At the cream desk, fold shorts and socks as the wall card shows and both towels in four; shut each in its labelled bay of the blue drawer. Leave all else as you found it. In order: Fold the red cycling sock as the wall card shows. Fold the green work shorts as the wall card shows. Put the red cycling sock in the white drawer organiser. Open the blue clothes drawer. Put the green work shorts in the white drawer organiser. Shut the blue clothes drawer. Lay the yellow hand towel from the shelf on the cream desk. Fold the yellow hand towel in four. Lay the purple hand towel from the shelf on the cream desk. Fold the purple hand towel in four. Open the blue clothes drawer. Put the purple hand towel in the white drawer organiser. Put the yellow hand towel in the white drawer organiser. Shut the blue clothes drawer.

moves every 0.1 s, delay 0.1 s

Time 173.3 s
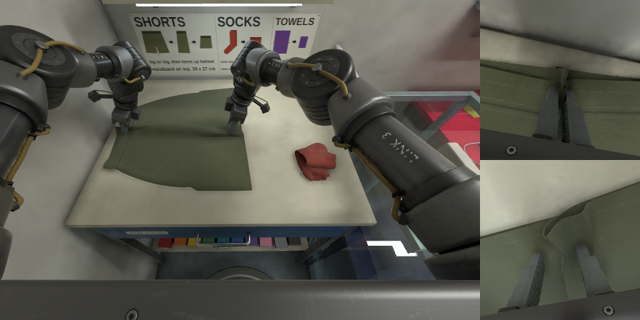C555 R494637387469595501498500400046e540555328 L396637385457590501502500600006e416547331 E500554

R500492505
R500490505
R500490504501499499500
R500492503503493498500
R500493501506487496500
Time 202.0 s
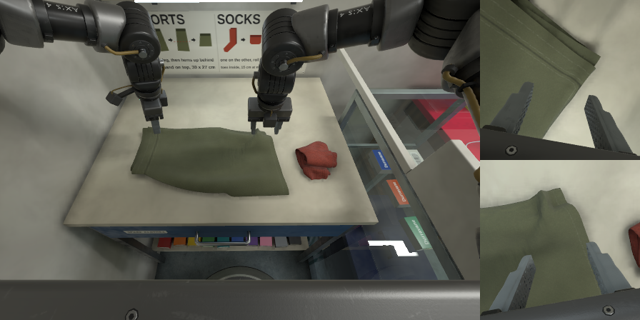C555 R522616361500598519600500499060e574523328 L436616368479597513459479589060e409522325 E500554

R491502504502499500500 L517502475507486494500
R490502505502499500500 L518502475507486495500e496494497
R490502505502499500500 L519502475507486494500e500494498
R490502505502499500500 L519502475507486494500e502495499
R491503504502499500500 L519503476506486494500
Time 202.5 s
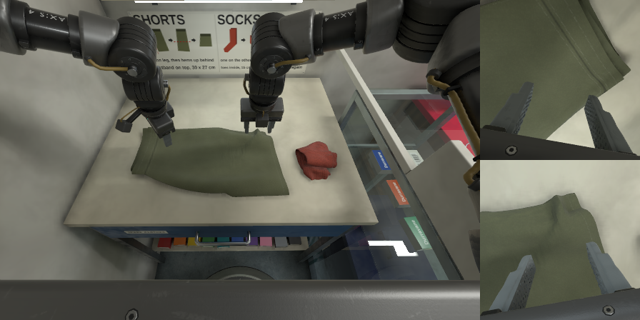C555 R516618363500597522600500501060e569525328 L446617354485596522435474571060e406521323 E500554

R489502505503499500500 L520503478506486494500
R486503506 L519504481506486494500
R483503506503499500500 L517503483506487493500
R481503506503499500500 L515502484506488493500
R480503506503499501500 L515501485505488493500
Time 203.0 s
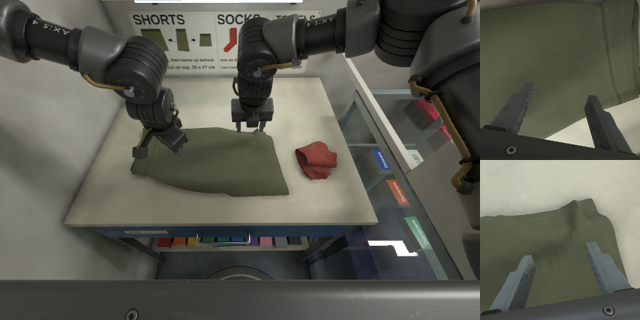C555 R509619366500596527600499502060e562527329 L454619345490595529418476552060e409522325 E500554

R480503505503500501500 L516501486505488493500
R481503505503500500500 L517501486505488493500
R480503505503499500500 L518502486506488493500
R479503505503499500500 L517502486506488493500e525493504
R480504504503499500500 L517503486505488493500e529489503
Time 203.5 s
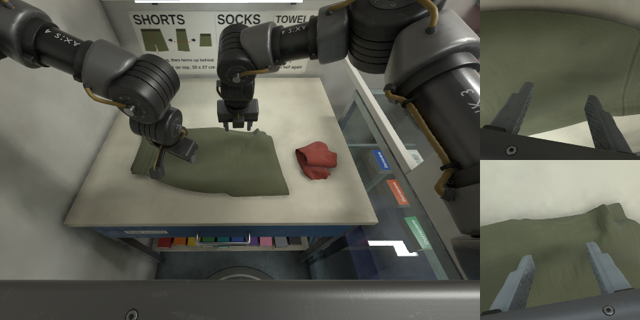C555 R500620369499595531600500503060e552529328 L462619339495593535407482533060e417522327 E500554

R481505504503499500500 L517504487505488493500e532491503
R481506503503499501500 L517505487505487493500
R480506503504499501500 L516507487506487493500
R481507503 L515509488506488493500
R481508503503500500500 L515511489505489493500e540505502
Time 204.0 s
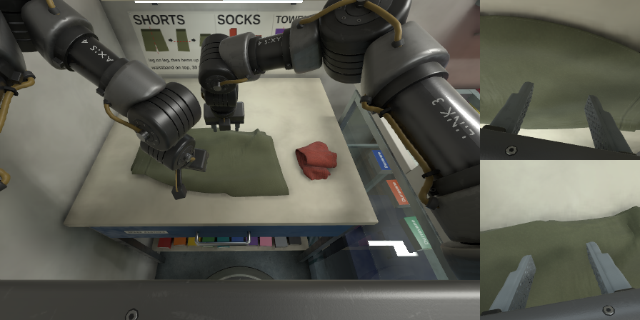C555 R490624371498593536600500505060e543533327 L470623332497590543401491512060e434521329 E500554

R482509502502500500500 L512512492504491495500e538501500
R483509502 L509511494503494497500e535501498
R485509502 L507511495502496498500
R485510501 L507511495502497498500
R486512501e486517497 L506512496502497498500
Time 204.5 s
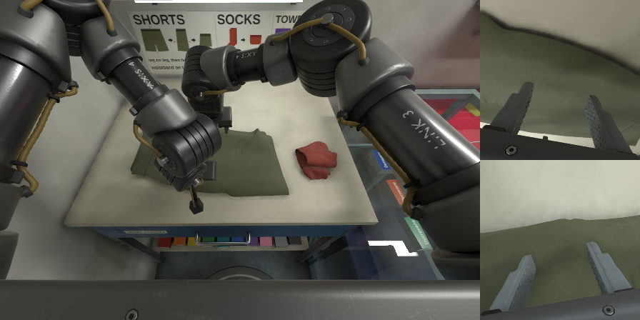C555 R481629372498593537600500505060e534538325 L475629329498588548400498500060e450523329 E500554

R485512501e486517496 L506512496502497499500
R486512501e487519496 L506512496502497499500
R486510501e486517495 L506511496502497499500
R492506501e491513497 L504507498501498499500
L501503499
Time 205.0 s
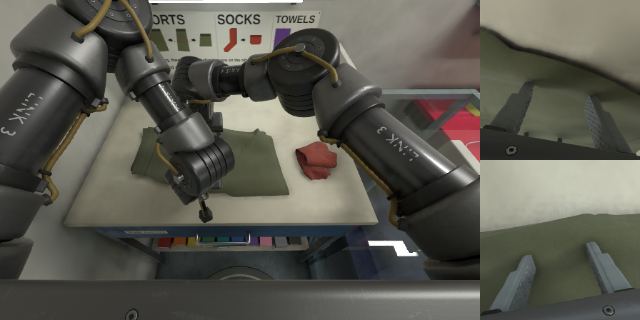C555 R475634372499593537600500504060e528547323 L477634327497587550400500495060e459529328 E500554

hold
R500500500
hold
L500500500
R500501500 L500501501
R500502501 L500502501
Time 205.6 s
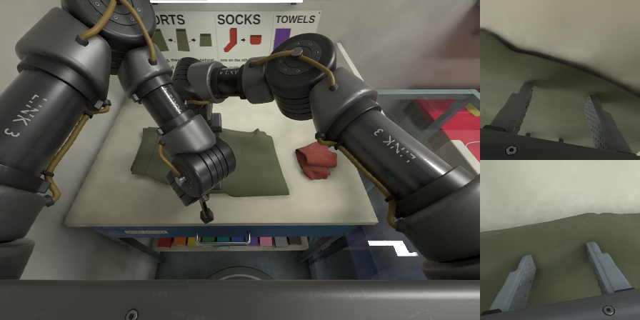C555 R475634372498593537600500505060e528547323 L477634328498587550400500495060e459529329 E500554

R500503501 L500502501
R500503501 L500502501
L500502501
R500502501 L500502501
R500503501 L500502501
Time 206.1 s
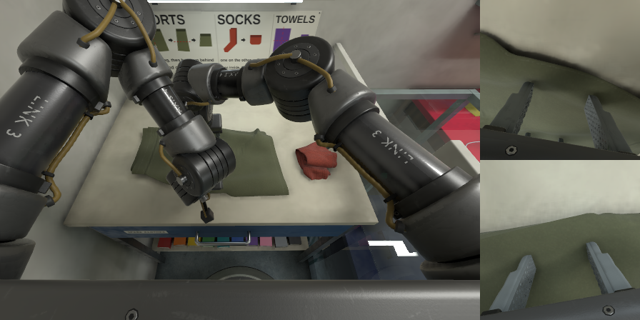C555 R475635373498593537600500505060e527548323 L477635328497587550400500495060e458531329 E500554

R500503501 L500502501
R500502501 L500502501
R500502501 L500502501
R500502501 L500502501
L500502501
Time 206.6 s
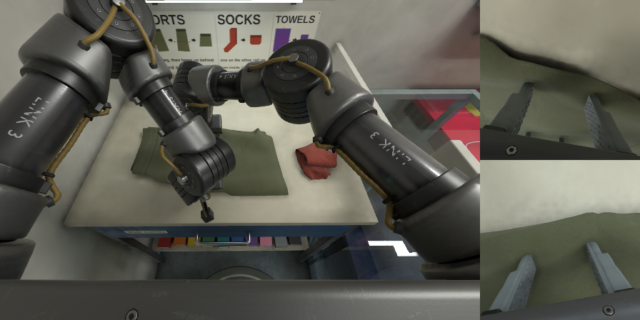C555 R475636374498593537600500505060e527549323 L477636329498587550400500496060e457531329 E500554

R500501501 L500502501
R500502501
L500501501
hold
hold
hold
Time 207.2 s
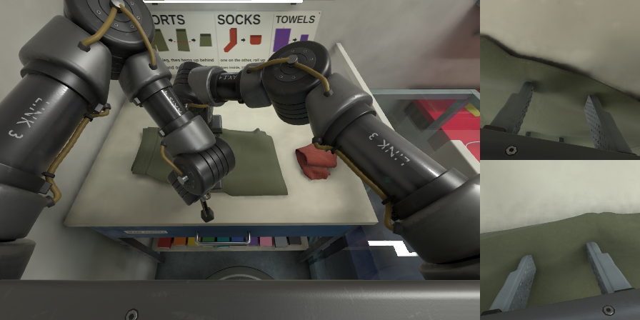C555 R475636374498593537600500505060e527549323 L477636329498587550400500496060e457532330 E500554

R500501500500500500490 L500501501500500500490
R500502500500500500490 L500502501500500500490
R500502501500500500490 L500502501500500500490
R500501501500500500490 L500501500500500500490
R500501501500500500490 L500501500500500500490
R500502500500500500490 L500501500500500500490
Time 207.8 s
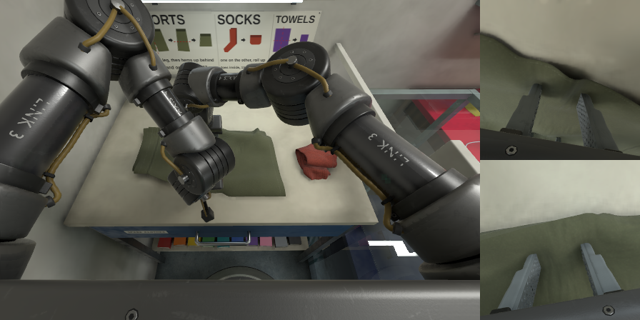C555 R475637374498593538600500504040e527550323 L477637329498587550400500495038e457532330 E500554

R500502500500500500490 L500501501500500500490
R500502500500500500490 L500501501500500500490
R500502501500500500490 L500502501500500500490
R500502501500500500490 L500502501500500500490
R500502500500500500490 L500502501500500500490
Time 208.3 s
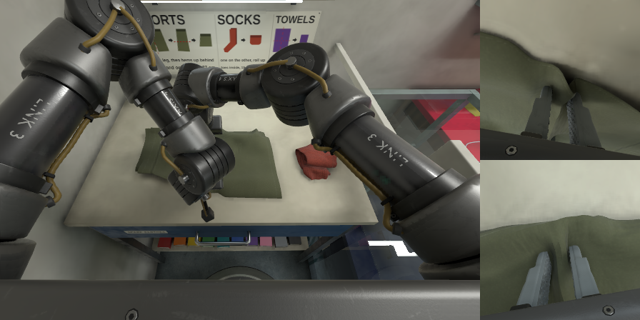C555 R475637374498593538600500504020e526550323 L477637330498586550400500495013e456533330 E500554

R500502500500500500490 L500502500499500500494
R499503501500499500493 L499502500499500500495
R499503501500499500494
L499503500
hold
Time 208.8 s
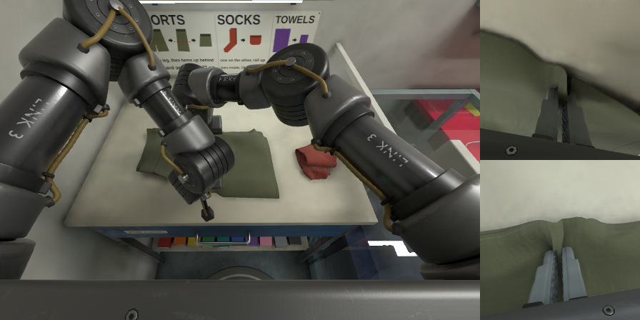C554 R475637374498592538600500505007e526550323 L477637330498586550400500495006e456533330 E500554

hold
hold
hold
hold
hold
L500503501
hold
hold
L499503500
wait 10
R503492500499501500500 L502493500
R505481500498502500500 L504482499499501501500
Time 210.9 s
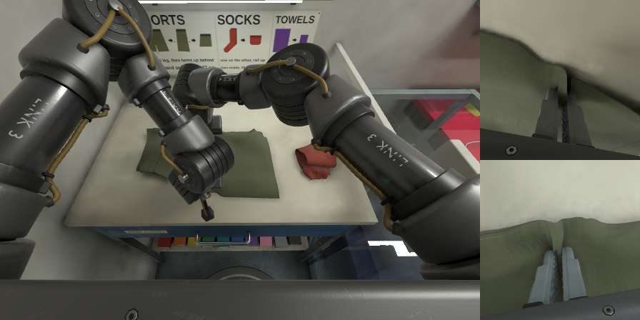C554 R475637374498592538600500505007e527549323 L477637330498586550400500495006e456532330 E500554

R507473500498502500500 L506474498498502501500
R507471499498502500490 L506471497498502500500
R508470499 L506471497498501500500
R507471499498501500500 L505472498498501500500
R508471500498501500500 L506473498498502500500
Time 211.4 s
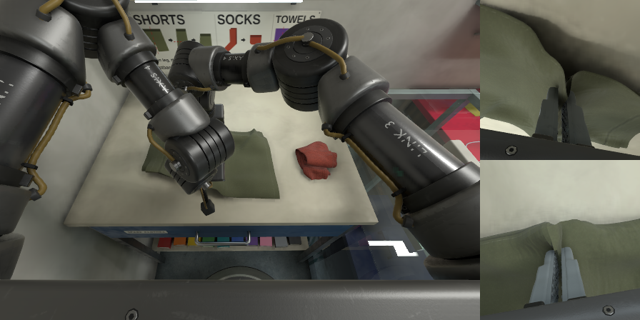C555 R478624373499594535600500502005e531540324 L480624329498588548400500497006e453518326 E500554

R508471500498502500500 L506472499
R509472500498502500500 L505472499498502500500
R510472500498502500500e507477498 L505472499498502500500e487472488
R512472500498505500500e506473496 L505473500498504500500
R513471500498508500500e504471494 L505473499498507500500
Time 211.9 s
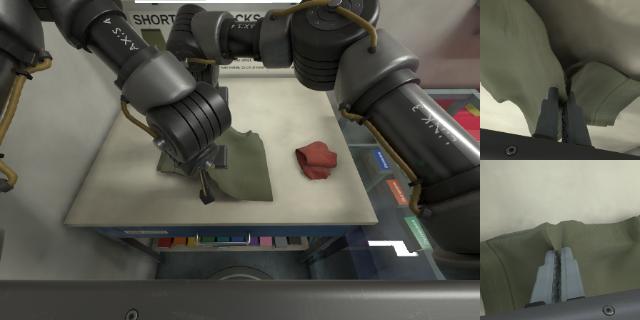C555 R483610373500595532600500499005e535529323 L483610328500589545400500501006e447505321 E500554

R513471500497509501500e503474494 L504474498497509501500
R513471501497509501500e502474493 L503474498497510501500
R514472501497509500500e502476492 L504475499496509501500
R516471501497510500500e502477492 L504474499496509500500
R516472501497510500500e504480492 L504474498497509500500
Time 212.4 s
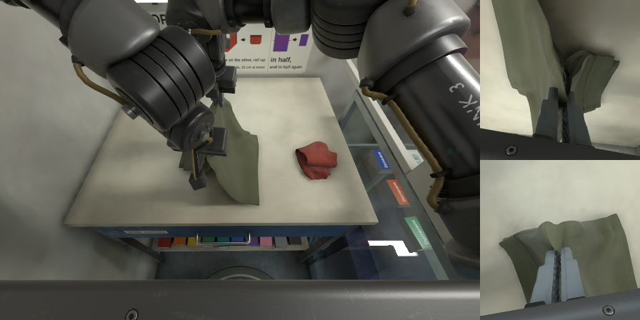C555 R489596373504596527599501484005e536516320 L485597328505591540401499516006e435496316 E500554

R518472502497510501500e505478492 L503473499497510500500
R519474501497509500500e506479492 L504475501497510501500
R522475502498509500500e508479492 L503475504496509501500
R524478502498510500500e510483495 L503477507496509501500
R525481502497510501500e512487497 L502479511496509501500
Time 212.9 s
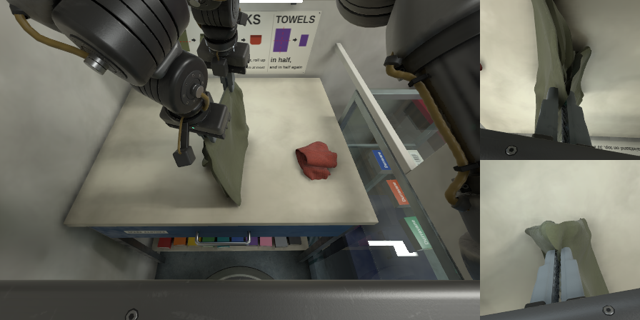C555 R498584373507597521595500469005e540506317 L486584329511593535405499531006e425491311 E500554

R522486502497511501500e510490498 L501485513497511501500
R518491501498512501500e506492497 L501491512498512501500
R515493501498513501500e504495498 L500494512498512501500
R514495501498513501500e504497499 L499495511498512501500
R514495501498513501500e505497499 L499496512498512501500
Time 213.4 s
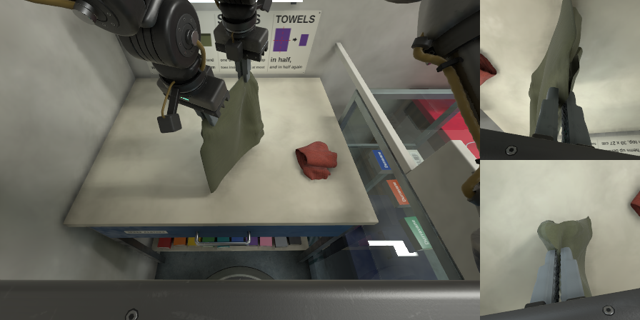C555 R508578374508598516587500450005e544503316 L487578335515595528413499549006e418492311 E500554

R515495501498513501500e505495498 L500497512498513501500
R515496500498512501500 L500498512498513502500
R515496500498512501500 L500498512499513502500
R515497500498513501500 L500498512499512501500
R516498500498513501500 L500498512499512501500
